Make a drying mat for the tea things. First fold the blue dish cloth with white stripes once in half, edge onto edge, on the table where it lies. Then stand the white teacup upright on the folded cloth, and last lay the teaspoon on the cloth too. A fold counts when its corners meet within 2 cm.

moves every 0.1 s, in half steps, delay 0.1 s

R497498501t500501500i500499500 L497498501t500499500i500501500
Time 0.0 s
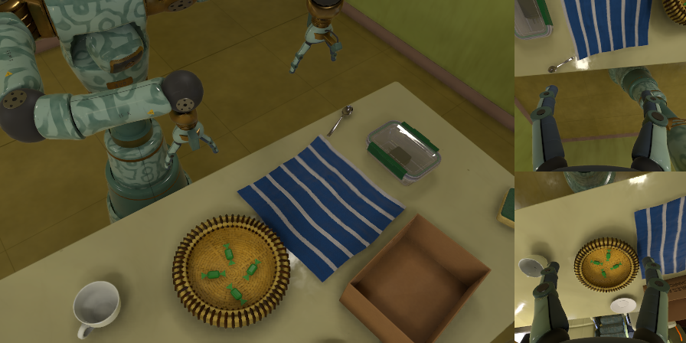C554 R472663378500600500591500542083t500451596i500549597e410628371 L533644427500600500409500458083t500550596i500451597e522619487

R504496502501506498500t500509500i500488500 L503498499501492498500t500490500i500512500
R514492503502514492500t500512500 L510500498499480497500t500488500
R527488500503522486500t500511500i500489500 L521502494498466495500t500489500i500511500
R540484500504532482500t500508499i500490499 L531504491499452493500t500492499i500510499
R545482500505538480500t500507500i500489500 L538504490499444493500t500493500i500511500
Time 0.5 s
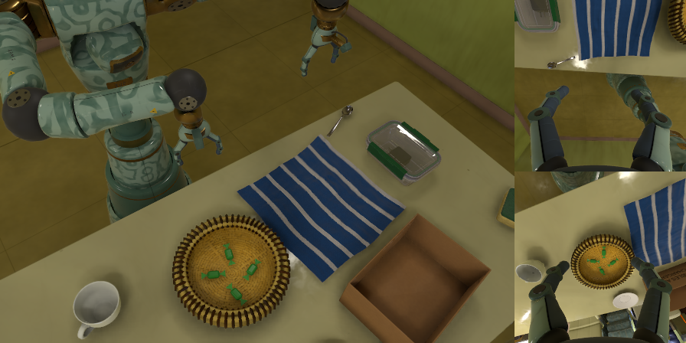C554 R479661378509600502596491526061t500463597i500535597e413628373 L538645426503600500423503437061t500536597i500464597e522618485

R547482501503540479500t500506500i500489500 L538504490497440492500i500511500
R544480501504540478500t500506500i500488500 L536502491498438490500t500495500i500512500
R542480501504538478500t500506500i500488500 L534502490497440492500t500494500i500512500
R544482501503538479500t500507500i500490500 L534504490497440492500t500493500i500511500
R544484501503538479500t500507500i500495500 L534504490500438491500t500492500i500505500
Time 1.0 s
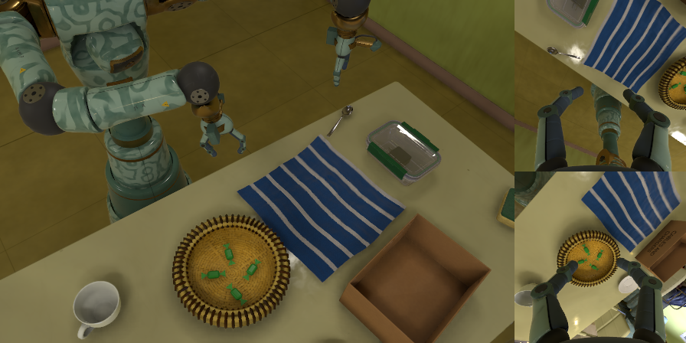C554 R493656378529596498595471489035t500473597i500519597e418627376 L550647422510599502471505404036t500527597i500481597e523614480

R544484501504538478500t500509500i500496500 L534502490500440491500t500492500i500504500
R542482501506538478500t500506499i500490497 L534502490497440492500t500494499i500509497
R541482502505538480500t500520493i500470484 L536504491497440492500t500480493i500529485
R545482504503538479500t500506499i500492498 L536504491498440490500t500496499i500505499
R546482502504540478500t500518493i500481489 L536504491498440490500t500483493i500518490
